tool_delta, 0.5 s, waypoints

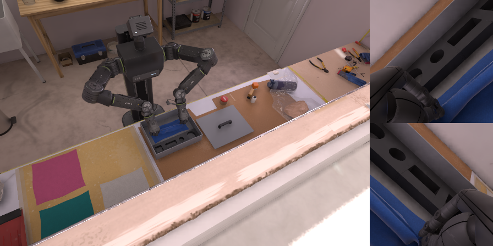R -95 1203 732, 3 100 2, 51 0 -86, 0, tips 11 36 103, 18 41 105, 2 43 106, -11 38 102, -23 40 91. L 60 1202 818, -3 100 -1, -42 0 91, 0, tips 13 -42 103, 18 -40 105, 3 -40 104, -11 -38 102, -24 -40 92. Base. Camera 1248, 6 83 56, 100 -7 0

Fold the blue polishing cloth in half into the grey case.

R500497470500499499500t508535475i497478487m502487492r500500500l500500500 L501499470500500500500t506467476i496522488m501511494r500500500l500500500 B500500500
